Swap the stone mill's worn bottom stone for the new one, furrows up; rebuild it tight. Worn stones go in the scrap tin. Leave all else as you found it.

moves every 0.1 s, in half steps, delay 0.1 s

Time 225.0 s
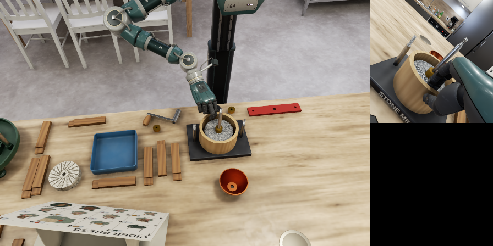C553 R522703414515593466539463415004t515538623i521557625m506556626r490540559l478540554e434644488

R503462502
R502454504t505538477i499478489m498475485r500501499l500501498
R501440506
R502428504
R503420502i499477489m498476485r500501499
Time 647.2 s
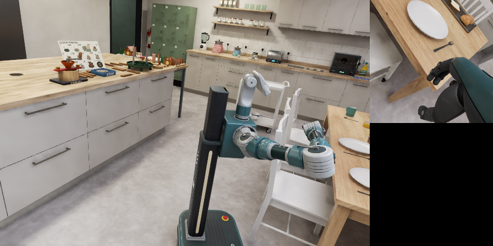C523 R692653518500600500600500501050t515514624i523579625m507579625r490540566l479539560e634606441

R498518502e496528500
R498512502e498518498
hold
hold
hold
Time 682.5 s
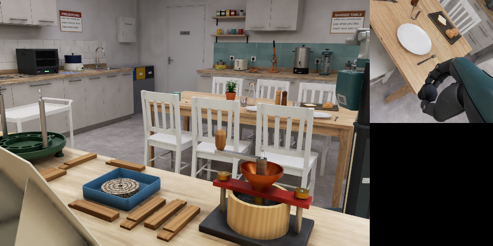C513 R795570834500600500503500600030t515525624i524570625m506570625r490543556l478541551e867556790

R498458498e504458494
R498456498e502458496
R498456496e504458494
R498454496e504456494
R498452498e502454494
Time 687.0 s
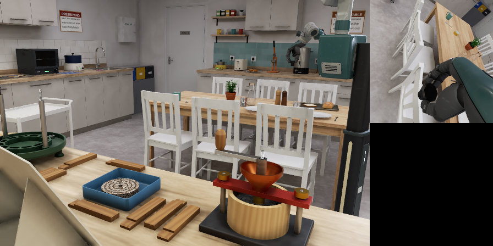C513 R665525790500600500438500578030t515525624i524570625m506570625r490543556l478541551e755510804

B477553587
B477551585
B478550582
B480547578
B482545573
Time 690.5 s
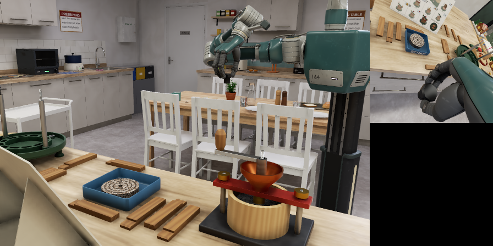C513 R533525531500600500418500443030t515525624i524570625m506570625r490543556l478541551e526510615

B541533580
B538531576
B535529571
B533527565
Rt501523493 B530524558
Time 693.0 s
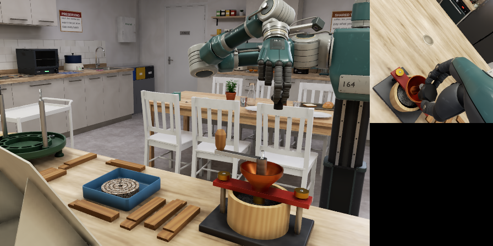C513 R552529444500600501487501401030t515525624i524570625m506570625r490543556l478541551e512513530

R496516486498432500500
R494514488498432498500
R494514488500432498500
R494512488500432500500
R496512488498432500500
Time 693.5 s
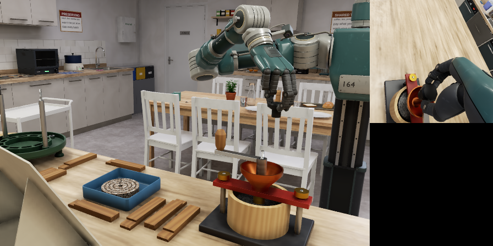C513 R550533441501600500545500410030t515525624i524570625m506570625r490543556l478541551e513516532

R496514488498432500500
R494514490500432500500
R494512490500432500500e506512446
R494512490500432500500e508508442
R494512488500432500500e510506440
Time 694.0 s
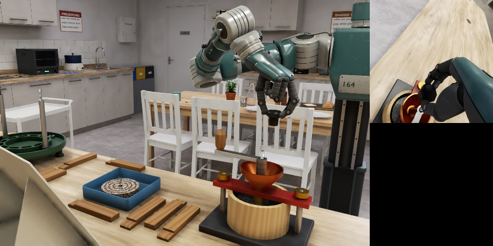C513 R548537437501600500587499451029t514525624i524569625m506570625r490543556l478541551e514521521

R494512488500432500500e514508434
R494514488498432500500e516504434
R494514488498432500500e512482440
R492514488500434500500e510464444
R492514488500434502500e508448448
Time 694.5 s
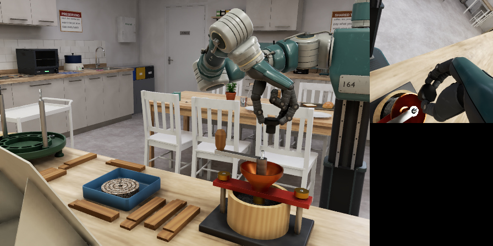C513 R546541434501600500600499508029t514525624i524569625m506570625r490543556l478541551e517521505

R494516486500432500500t503523493m500488495e512446450
R492518486500432500500e516448448
R490518484500434500500e520452450
R490518486500444500500e518450456
R494514488500456500500
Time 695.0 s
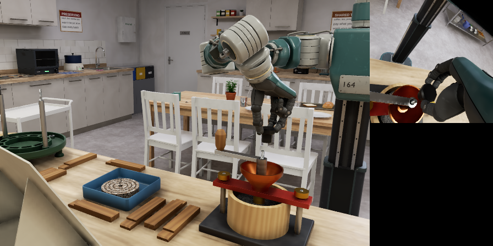C513 R543546430500600500576500565029t515525624i524569625m506570625r490543556l478541551e521506490

R498506494500474500500
R502502500
hold
hold
hold
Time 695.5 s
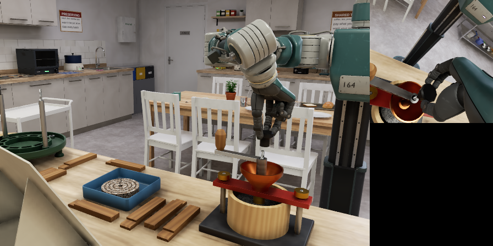C513 R542547429500600500568500573029t515525624i524569625m506570625r490543556l478541551e523503488

hold
R506498500
R508498502
hold
hold
hold
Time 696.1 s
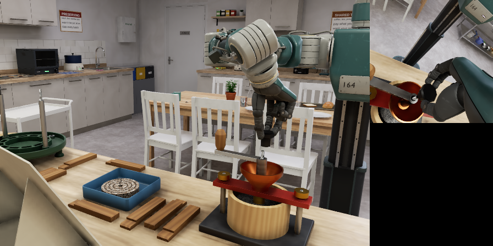C513 R543547429500600500568500573029t515525624i524569625m506570625r490543556l478541551e523503488

R500506500500500502500e502492496
R498512500502500504500e504488492
R498510500
Rt504523493i497486496
hold
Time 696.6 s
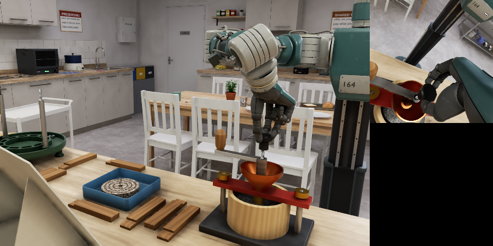C513 R542549429499600501568500573029t515525624i524569625m506570625r490543556l478541551e523501487

hold
hold
hold
Rt501524493
hold
hold
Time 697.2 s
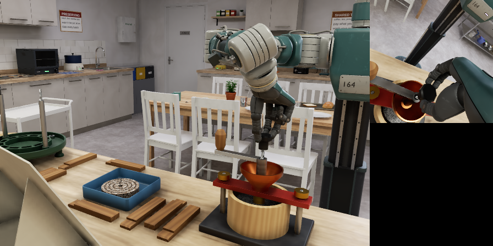C513 R542549429499600501568500573030t516525624i524570625m505569624r490543556l478541551e523501487

R504506502500500502500
R504514502500500504500e502494496
R502518502e502492496
R502516500e504490492
R504514500500500500500e504494492
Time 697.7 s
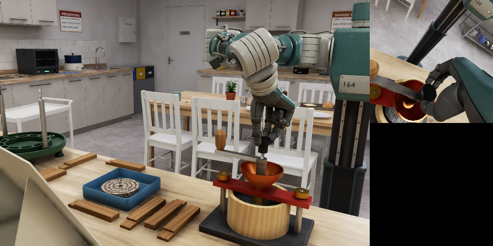C513 R541551429497600501568501573030t515525624i523569625m505569624r490543556l478541551e523500487

R504512500e502498496
R502506500e502498494
hold
Rt500524493m501489497
hold
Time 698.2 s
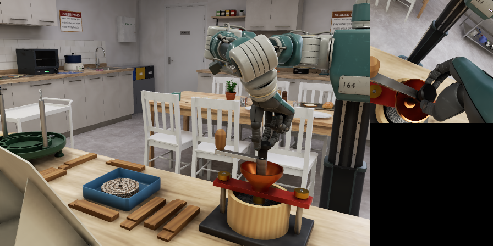C513 R542554429497600501568501573030t516525624i524570625m505570624r490543556l478541551e524499487

R502500500500508500500t501528490i498484495m501486495
R504502500500546500500t504540482i497477492m500480491
R504502500500590502500t504541481i497476492m499479491
R504502500500616502500e462504580
R506502500500622502500
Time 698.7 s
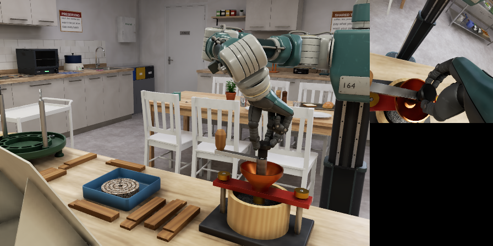C513 R541554429497600503587501550029t515526624i524569625m507570624r490543556l478541551e521500492

R506502500500624502500t504539482i497478492m500480492
R506504500500624502500t504536485i497480494m500482494e471496608
R506504500500620500500t503533487i497482494m500485494
R506504498500616500500t503529490i497485496m499487496
R506504498500606500500t503528490i497487496m500488496e494482578
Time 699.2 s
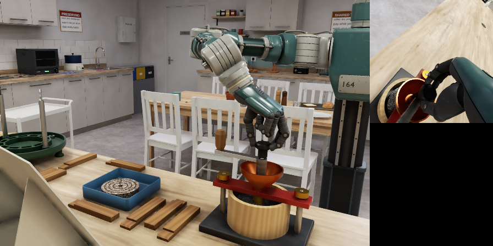C513 R541554429500600504586502450029t514525624i525568625m507569624r490543556l478541551e513499517

R506506498500596502500t504527491i497488497m500489497
R506506498500588502500m500490497
R504506500500584502500t504531489i497486496m499488496e502484528
R504506500500582502500t505536486i497485495m499487495
R504506500500584502500t506537485i498484495m500486495e500502500
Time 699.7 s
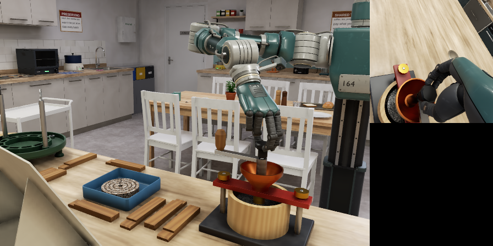C513 R541553429503600502515501401029t514524624i524568625m506568624r490543556l478541551e512493530

R502506500500588502500t506539484i498483494m500485494
R502506500500592502500t507540483i498482494m500484494
R502506500502600502500
R502506500502610502500t507539484i497483495m499485495e510484416
R502506500502618502500t507538485
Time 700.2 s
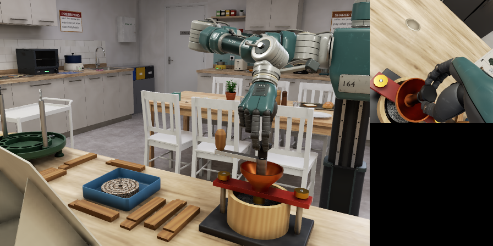C513 R541553429504600499448501414029t513524624i524567625m506569624r490543556l478541551e513493523

R500504500502622504500t507536486i497484495m500486495
R500504500502624504500t506534488i497485496m500487496e535494386
R500504500502624504500t506532488i497486496m500488496e541484396
R502504500502622502500t506531489i498487496m500489496e553454404
R500504502502622502500e558440416
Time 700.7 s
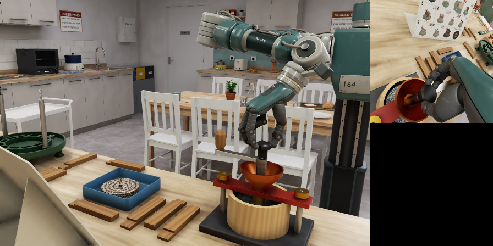C513 R542554429502600496400502501029t513524624i523568625m506569624r490543556l478541551e520489497

R500502502502610504500t507533489i498485496m500487496e554446434
R500502502500582504500t507535486i497484495m500486495e536474458
R500502502500556502500t507536486
R500502502500544500500t507535487e518490480
R502504502502542500500e544448470
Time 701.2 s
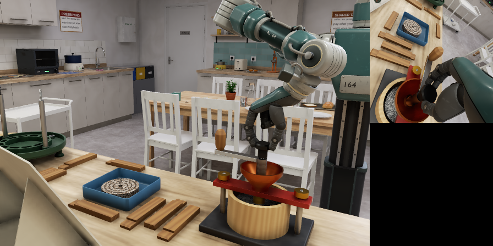C513 R542554429498600497432501573029t513525624i523568625m506569624r490543556l478541551e530479483

R502504502502544500500e574414462
R502502502500534502500e566430470
R500502502500518502500
hold
hold
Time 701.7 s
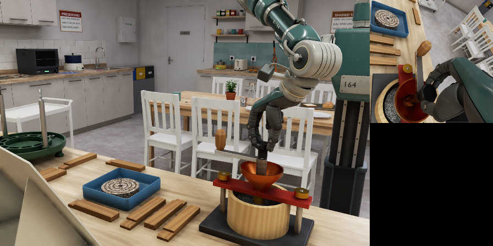C513 R542554429497600498455501589029t514525624i523569625m506569624r490543556l478541551e542466477

Rt506533488
R500502502500500500500t503517496i499492498m500493498
Rt500499500i500500501m500499500
R500502502500498500500i500501500m500501500
R500502502500488500500t500499500i500502500m500502500
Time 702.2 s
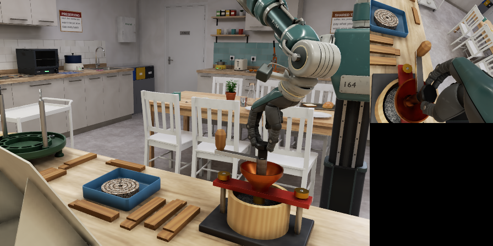C513 R542554429498600497455501590032t514522624i523569626m506570625r490543556l478541551e542466477

R502504502500446500500t501499500i500503500m500503500e482502516
R502502504500404500500t501498500i500504500m500503500e456514540
R504502504500380498500t501493500i500507500m500507500r500499502l501498502e434532560
R504500504498376498500t500493500i500505500m500505501r500498506l500498505e426542574
R504498500498374498500t500496500r500498504l501498505e428542586
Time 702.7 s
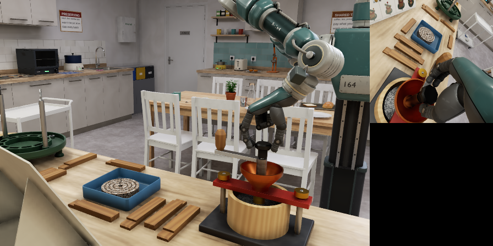C513 R541555429500600497409501542043t515517624i523575625m506576625r490542557l479540552e534468484

R504500498498374498500t501500500r500497504l500499503e431548598
R504500498498374498500t500502500r500498504l500500502
R504500500498376498500l500500502
R506500500498378498500t500501500
R506500500498384498500r500501502l501500502e473530604
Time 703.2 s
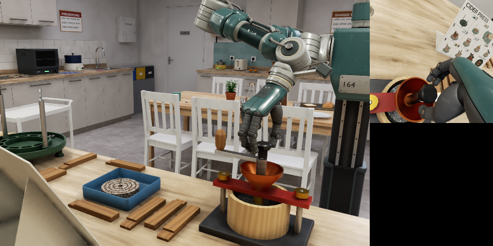C513 R541554429503600499421502439046t515516624i523577625m506578626r490539564l478539557e518478510

R504498498498398498500
R504498498498412498500l500500502
R504500498498420498500l500500501
R502500500498424498500r500500501
R502498500498426498500e492538518
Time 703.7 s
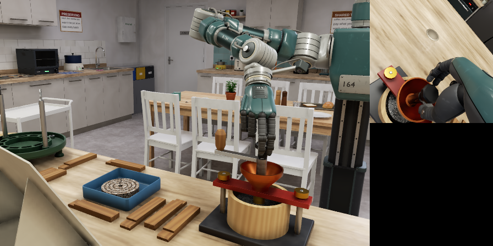C513 R542554429503600501491502400046t515516624i523577625m506578626r490540566l479539560e514484527

R504496500498426498500e490554508
R504498500498422498500e490564496
R502498500498416498500e494556476
R504500502500410498500
R504498502500400500500
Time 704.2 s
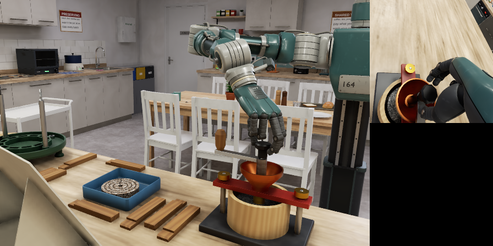C513 R541554429503600503556501417046t515516624i523577625m506578626r490540566l479539560e512496527

R504496500498386500500
R504498500498376498500
R504498500498374498500e527506386
R502498500500374498500
R502496502500374500500e541496392
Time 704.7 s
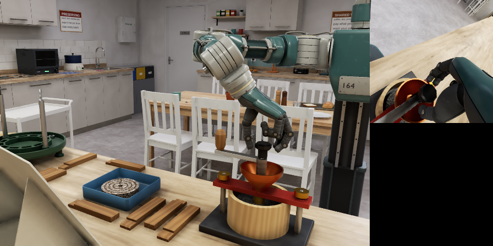C513 R541555429499600503600500503046t515516624i523577625m506578626r490540566l479539560e515501506

R502498502500374500500
R502500502500374502500e544472418
R502502504500374502500e548438426
R500498504500374502500e542430448
R500498504500396502500
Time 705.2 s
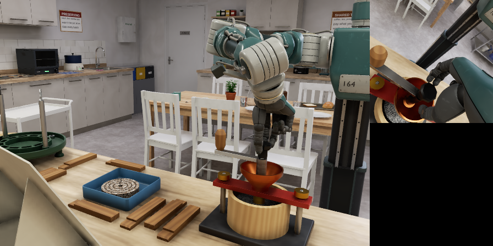C513 R542555429498600500543501590046t515516624i523577625m506578626r490540566l479539560e525495484

R500498502500442502500
R500498502500480502500
hold
hold
R504500500t500505500i500495500m500494500
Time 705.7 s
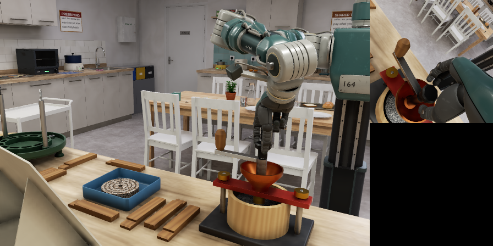C513 R541554429497600499507501600046t515516624i523577625m506578626r490540566l479539560e529490481

R504500500500502500500t500511500i500489500m500489500
R502500500500504500500t500506500i500497500m500497499r500500499
R502498502500514500500t501520496i499491498m500491497r500500498l500501498
R504498500500552502500t503533488i498484495m500484493r500500497l501500497e496504506
R504498500500594502500t506543480i498478492m499478490r500500497l501500497
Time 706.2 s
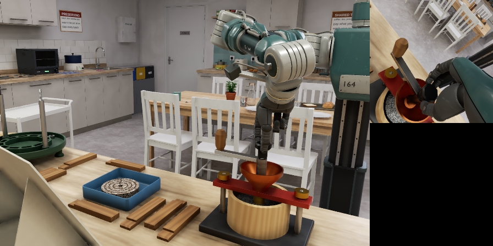C513 R541555429497600500514501599031t515524624i523570625m506572625r490540565l479539559e529490481

R506498502500618502500t505541481r500500497l501500497e474512538
R506498502500624500500t505542480i497476492m499476490r500500497
R508498500500624502500r500500497l500500498e460508574
R508498500500626502500r500500497l500500498e458504586
R508500500500626502500t503539482i497479493m500479492l500501498e461492596
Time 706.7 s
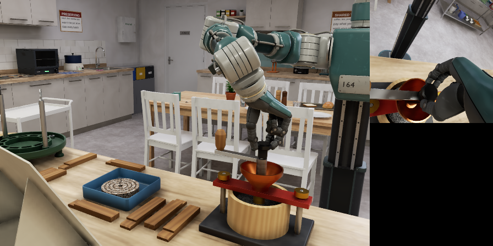C513 R541555429497600503592501538029t516526624i524569625m505570625r491540560l479539555e521493492

R508500498500624500500t502536484i498481494m500482493r500501497l500501498e465496606
R508500498500624502500t501533487i498484495m500484494l500501498e473490606
R508502498500622502500t501531488i498486496m500486495e481488602
R508502498500610502500t501529490i498488497m500487496r499501499l500501499e492480584
R506502498500598500500t501529490m500488496l500501499e498476564
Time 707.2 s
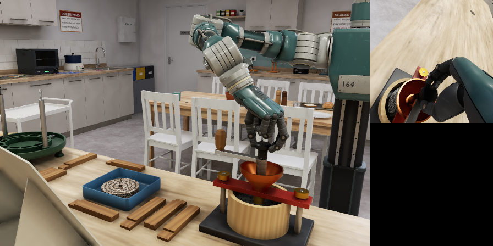C513 R541554429501600504577502437030t515524624i524568625m506569624r491541557l479541552e514490517

R506502498500588502500t502528491i499489498m500489497r499501499
R504502498500578502500r500502499
R504504498500570504500t504531489i498489497m500488496
R504504498502566504500e502490510
R504504500502568504500t505530490i498490497e496516506
